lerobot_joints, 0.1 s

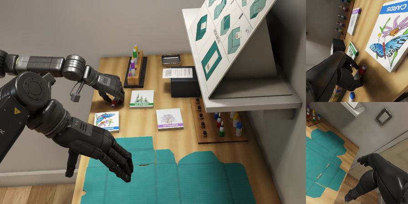R joints 90 60 -78 133 61 -87 72, 406 -200 262, 0 0 -100, 100 0 0, 96, tips 15 -12 123, 21 106 124, 4 106 125, -13 107 122, -28 104 102. L joints -17 47 4 115 15 -56 2, 382 461 15, 10 49 -87, -98 20 0, 18, tips 15 -23 125, 15 -70 126, 7 -44 74, -9 -40 66, -21 -39 59. Torso joints 312. Base. Camera 527 -805 807, 0 84 -54, 100 -3 -5
{"right_j1.pos": 89.7, "right_j2.pos": 60.1, "right_j3.pos": -77.9, "right_j4.pos": 133.3, "right_j5.pos": 61.0, "right_j6.pos": -86.8, "right_j7.pos": 72.1, "right_grip.pos": 100, "right_thumb_x.pos": 14.9, "right_thumb_y.pos": -12.0, "right_thumb_z.pos": 123.1, "right_index_x.pos": 21.1, "right_index_y.pos": 105.6, "right_index_z.pos": 124.2, "right_middle_x.pos": 3.9, "right_middle_y.pos": 106.3, "right_middle_z.pos": 125.3, "right_ring_x.pos": -12.5, "right_ring_y.pos": 106.7, "right_ring_z.pos": 121.6, "right_little_x.pos": -28.1, "right_little_y.pos": 104.4, "right_little_z.pos": 102.2, "left_j1.pos": -16.9, "left_j2.pos": 47.0, "left_j3.pos": 4.5, "left_j4.pos": 114.7, "left_j5.pos": 14.5, "left_j6.pos": -56.3, "left_j7.pos": 2.2, "left_grip.pos": 19, "left_thumb_x.pos": 14.7, "left_thumb_y.pos": -23.4, "left_thumb_z.pos": 124.7, "left_index_x.pos": 15.1, "left_index_y.pos": -69.6, "left_index_z.pos": 125.8, "left_middle_x.pos": 6.6, "left_middle_y.pos": -44.1, "left_middle_z.pos": 74.1, "left_ring_x.pos": -9.5, "left_ring_y.pos": -39.9, "left_ring_z.pos": 65.5, "left_little_x.pos": -21.1, "left_little_y.pos": -39.1, "left_little_z.pos": 59.1, "t1.pos": 312.5, "forward.pos": 0.0, "left.pos": 0.0, "turn_left.pos": 0.0}

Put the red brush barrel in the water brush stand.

{"right_j1.pos": 89.7, "right_j2.pos": 60.0, "right_j3.pos": -77.9, "right_j4.pos": 133.3, "right_j5.pos": 61.0, "right_j6.pos": -86.8, "right_j7.pos": 72.1, "right_grip.pos": 100, "right_thumb_x.pos": 14.9, "right_thumb_y.pos": -12.0, "right_thumb_z.pos": 123.1, "right_index_x.pos": 21.1, "right_index_y.pos": 105.6, "right_index_z.pos": 124.2, "right_middle_x.pos": 3.9, "right_middle_y.pos": 106.3, "right_middle_z.pos": 125.3, "right_ring_x.pos": -12.6, "right_ring_y.pos": 106.7, "right_ring_z.pos": 121.6, "right_little_x.pos": -28.2, "right_little_y.pos": 104.3, "right_little_z.pos": 102.2, "left_j1.pos": -16.9, "left_j2.pos": 47.0, "left_j3.pos": 4.5, "left_j4.pos": 114.7, "left_j5.pos": 14.6, "left_j6.pos": -56.2, "left_j7.pos": 2.2, "left_grip.pos": 7, "left_thumb_x.pos": 14.7, "left_thumb_y.pos": -33.4, "left_thumb_z.pos": 124.7, "left_index_x.pos": 15.1, "left_index_y.pos": -59.6, "left_index_z.pos": 125.8, "left_middle_x.pos": 6.6, "left_middle_y.pos": -44.0, "left_middle_z.pos": 74.1, "left_ring_x.pos": -9.5, "left_ring_y.pos": -39.9, "left_ring_z.pos": 65.5, "left_little_x.pos": -21.4, "left_little_y.pos": -39.6, "left_little_z.pos": 58.7, "t1.pos": 312.5, "forward.pos": 0.0, "left.pos": 0.0, "turn_left.pos": 0.0}
